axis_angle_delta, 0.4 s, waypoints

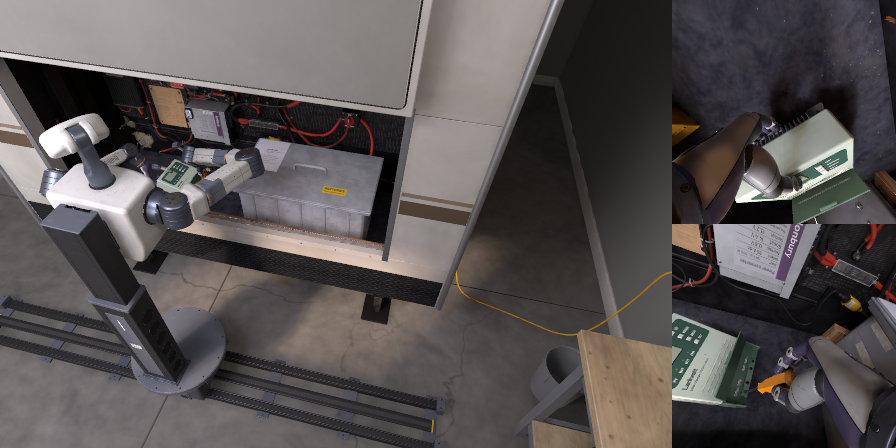R 564 -9 226, 2 25 -97, 96 -28 -6, 17, tips 15 29 124, 24 60 125, 6 63 125, -10 43 56, -22 42 51. L 614 237 98, 13 -95 -28, -2 -29 96, 66, tips 15 -7 124, 20 -88 125, 5 -88 125, -12 -88 122, -27 -96 107. Base. Camera -727 -955 1536, 65 16 -74, 26 -97 2

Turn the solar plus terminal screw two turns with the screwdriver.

right position: -0.1 0.0 0.1; rotation: 0.49 -0.87 -0.03 0.1; gripper: 0.2; thumb: 0.1 2.3 -0.8; index: -0.2 -0.9 -0.3; middle: -0.1 -1.4 -0.6; ring: 0.0 0.0 0.0; little: 0.0 0.0 0.0
left position: -0.1 0.0 0.2; rotation: 0.91 0.08 0.40 0.2; gripper: 5.1; thumb: -0.1 -4.0 -0.9; index: 0.0 2.3 -0.2; middle: 0.0 1.4 -0.2; ring: 0.0 0.5 0.0; little: 0.0 0.3 0.1
base: 0.0 0.0 0.0
